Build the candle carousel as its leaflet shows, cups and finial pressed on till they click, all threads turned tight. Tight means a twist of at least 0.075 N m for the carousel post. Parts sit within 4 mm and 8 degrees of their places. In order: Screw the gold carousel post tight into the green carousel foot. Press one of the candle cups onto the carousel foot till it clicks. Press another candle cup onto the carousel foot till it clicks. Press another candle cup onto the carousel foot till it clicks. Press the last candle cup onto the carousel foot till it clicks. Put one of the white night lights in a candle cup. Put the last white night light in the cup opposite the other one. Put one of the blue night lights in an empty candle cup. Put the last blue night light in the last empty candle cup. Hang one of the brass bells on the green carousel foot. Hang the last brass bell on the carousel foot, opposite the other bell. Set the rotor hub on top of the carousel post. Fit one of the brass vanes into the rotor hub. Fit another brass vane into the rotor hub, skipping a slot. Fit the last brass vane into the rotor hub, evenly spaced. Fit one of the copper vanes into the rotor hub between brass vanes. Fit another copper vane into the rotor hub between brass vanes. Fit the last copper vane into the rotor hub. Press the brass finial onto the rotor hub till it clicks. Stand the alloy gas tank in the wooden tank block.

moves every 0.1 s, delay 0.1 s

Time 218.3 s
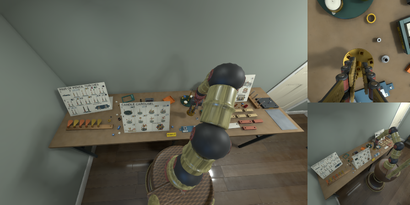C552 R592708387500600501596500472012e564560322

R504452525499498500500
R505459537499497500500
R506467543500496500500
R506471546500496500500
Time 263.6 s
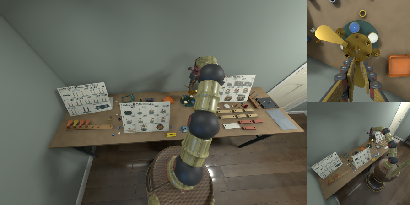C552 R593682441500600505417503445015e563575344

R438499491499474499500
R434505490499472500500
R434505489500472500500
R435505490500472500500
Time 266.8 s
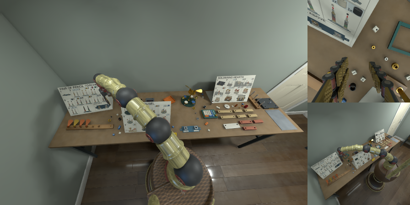C552 R396699406501600499569499572045e467602334

R481501473500463501500
R481501473500463501500
R481501472500463501500
R481501472500463500500
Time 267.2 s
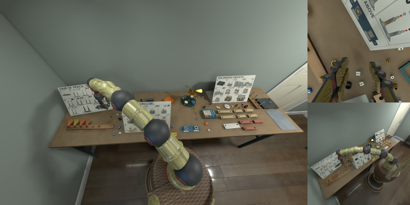C552 R387701396501600500522500598045e463601329

R481501473500463500500
R481501473499463501500
R481501473499463501500
R481501473500462501500
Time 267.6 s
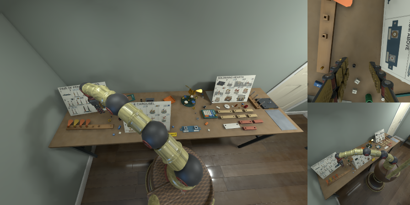C552 R379702385501600500468500595045e459601323

R481501472500462501500
R481501472500463500500
R481501473500463500500
R481501473499463501500
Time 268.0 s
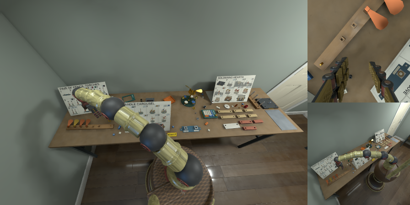C552 R370703374501600501423500564045e454602317

R482500474499464501500
R484500476500467501500
R487501479500472500500
R491500485500480500500
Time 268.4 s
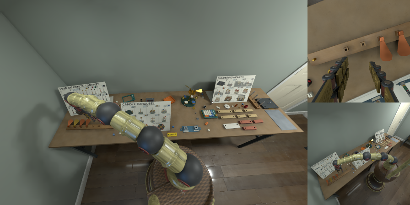C552 R362704363500600501402500518045e450605312

R495499491500488501500
R499498496500494501500
hold
hold
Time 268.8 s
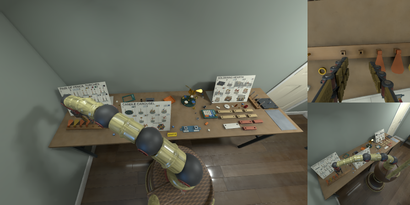C552 R358705359500600501400500497045e448606310

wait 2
R503497499
R504497499
hold
R503498499
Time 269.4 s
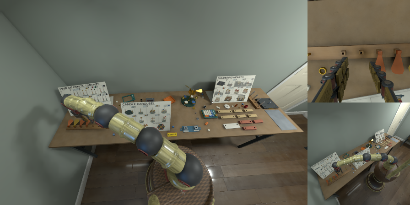C552 R359705359500600501400500496045e449606310

hold
hold
B500501500
B502509500
B506522500
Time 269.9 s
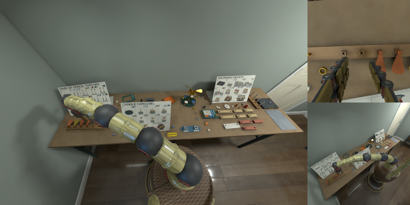C552 R359705359500600501400500496045e448606310

B510536500
B514547500
B516554500
B516557501
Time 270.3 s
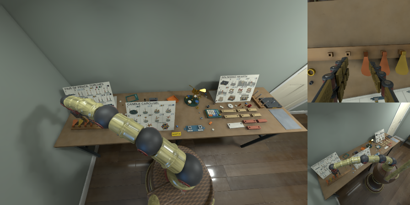C552 R357705359500600501400500496045e446608310

B515556501
B514550500
B511540500
B507526500
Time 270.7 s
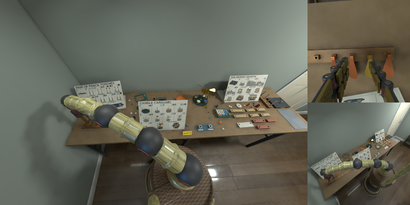C552 R360705359500600501400500496045e450605311

B503512500
hold
R504496499
hold
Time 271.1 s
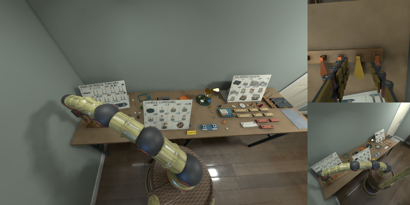C552 R361705359500600501400500497045e451604310

hold
hold
hold
hold
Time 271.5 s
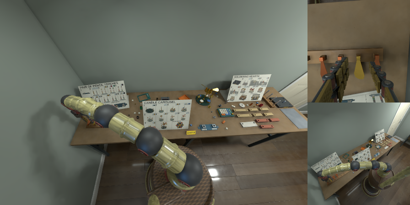C552 R359705359500600501400500496045e449606310

hold
hold
hold
R502503500
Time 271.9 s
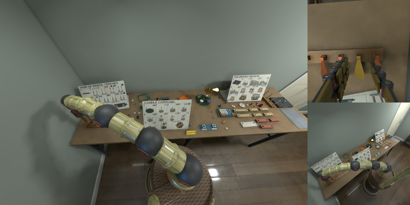C552 R359705359500600501400500496045e449605310

R503508500
R504512500
R503511500
R502508499
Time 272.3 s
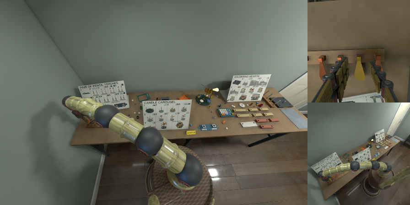C552 R359708359500600501400500496045e448607311

R502505499
R502503499
R502501499
hold
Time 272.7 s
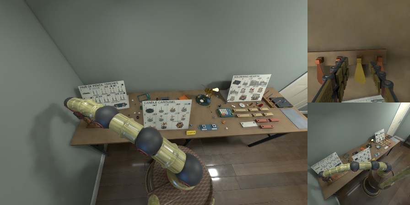C552 R359712359500600501400500496045e448609311

R502498499
hold
R502498499499500500500
hold
hold
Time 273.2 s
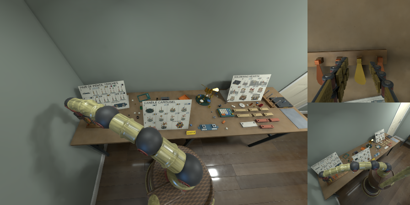C552 R359712359500600500400500496045e448609311

R502505499500500501483
R502513498
R502518498
R501515499
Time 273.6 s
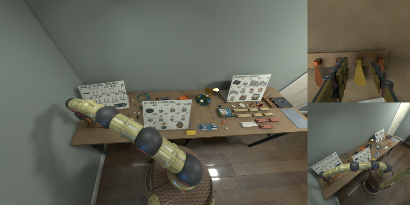C552 R359715359500600500400500496045e447611312

R501510500
R502504499
R502500499
hold
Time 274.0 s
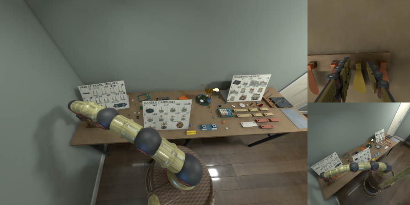C552 R359721359500600500400500496031e447614312

R502498499
hold
hold
R502499499
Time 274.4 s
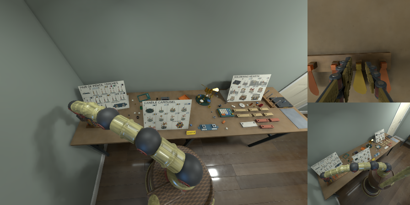C552 R359721359500600500400500496028e447615312

R503499499501500500480
hold
hold
hold
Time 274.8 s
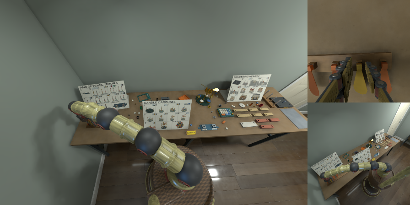C552 R359722359500600501400500496027e447614312

hold
hold
R502498499
hold
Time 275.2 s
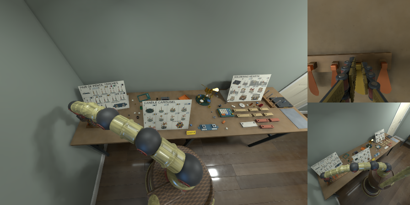C552 R359722359500600501400500496011e447614312

R502498499500500500497
R502496498501501500497
R501494498503501499497
R501490498502501499497
R502487499501500500497
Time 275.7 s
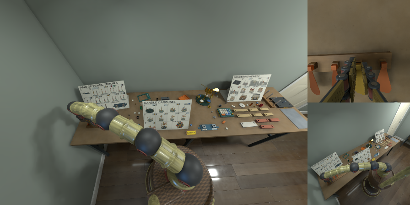C552 R359721359501600503400501497011e447614311

R502486500500500501504
R502488499
R502493499
hold
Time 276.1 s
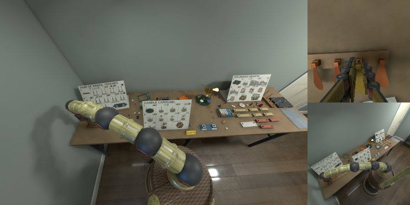C552 R359717359500600503400500498011e447611310

hold
hold
R502488499
R503477499
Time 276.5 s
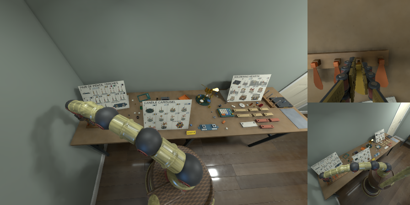C552 R359716359501600503400501498011e447611310

R509461504500502500500
R519456511500506500500
R534463524500513500500
R548479535500519499500
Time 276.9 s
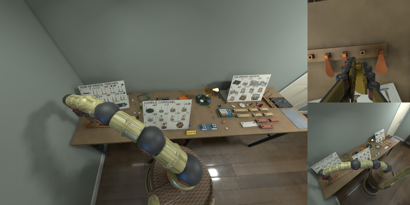C552 R364702362500600503400500503011e451601311

R554489541500522499500
R554491541500523500500
R554492540500522500500
R555491539500522500500
